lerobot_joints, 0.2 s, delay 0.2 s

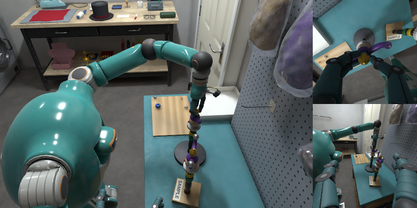R joints 15 46 62 127 -43 89 -120, 267 -306 410, 32 95 -7, 94 -31 13, 126, tips 0 -75 146, 12 74 147, -12 74 147. L joints 111 51 -68 84 -78 101 -63, 520 111 302, 1 -1 -100, -53 -85 1, 18, tips 0 18 145, 12 -17 146, -12 -18 146. Torso joints 455. Base. Camera 323 -564 934, 4 76 -65, 100 -6 -1
{"right_j1.pos": 15.4, "right_j2.pos": 45.6, "right_j3.pos": 61.6, "right_j4.pos": 126.8, "right_j5.pos": -42.6, "right_j6.pos": 89.2, "right_j7.pos": -120.0, "right_grip.pos": 100, "right_thumb_x.pos": 0.0, "right_thumb_y.pos": -74.9, "right_thumb_z.pos": 145.6, "right_index_x.pos": 11.5, "right_index_y.pos": 73.6, "right_index_z.pos": 146.7, "right_middle_x.pos": -11.5, "right_middle_y.pos": 73.6, "right_middle_z.pos": 146.7, "left_j1.pos": 110.9, "left_j2.pos": 50.5, "left_j3.pos": -68.3, "left_j4.pos": 83.5, "left_j5.pos": -77.8, "left_j6.pos": 100.7, "left_j7.pos": -62.7, "left_grip.pos": 14, "left_thumb_x.pos": 0.0, "left_thumb_y.pos": 17.7, "left_thumb_z.pos": 145.0, "left_index_x.pos": 11.5, "left_index_y.pos": -17.0, "left_index_z.pos": 145.8, "left_middle_x.pos": -11.5, "left_middle_y.pos": -17.7, "left_middle_z.pos": 145.9, "t1.pos": 455.4, "forward.pos": 0.0, "left.pos": 0.0, "turn_left.pos": 0.0}

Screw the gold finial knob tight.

{"right_j1.pos": 15.4, "right_j2.pos": 45.7, "right_j3.pos": 61.7, "right_j4.pos": 126.8, "right_j5.pos": -42.5, "right_j6.pos": 89.1, "right_j7.pos": -120.0, "right_grip.pos": 100, "right_thumb_x.pos": 0.0, "right_thumb_y.pos": -74.9, "right_thumb_z.pos": 145.6, "right_index_x.pos": 11.5, "right_index_y.pos": 73.6, "right_index_z.pos": 146.8, "right_middle_x.pos": -11.5, "right_middle_y.pos": 73.6, "right_middle_z.pos": 146.7, "left_j1.pos": 109.5, "left_j2.pos": 50.0, "left_j3.pos": -65.7, "left_j4.pos": 83.6, "left_j5.pos": -79.1, "left_j6.pos": 102.7, "left_j7.pos": -113.2, "left_grip.pos": 2, "left_thumb_x.pos": 0.0, "left_thumb_y.pos": 7.8, "left_thumb_z.pos": 141.1, "left_index_x.pos": 11.5, "left_index_y.pos": -11.6, "left_index_z.pos": 143.7, "left_middle_x.pos": -11.5, "left_middle_y.pos": -10.2, "left_middle_z.pos": 143.4, "t1.pos": 455.1, "forward.pos": 0.2, "left.pos": -0.1, "turn_left.pos": 0.0}
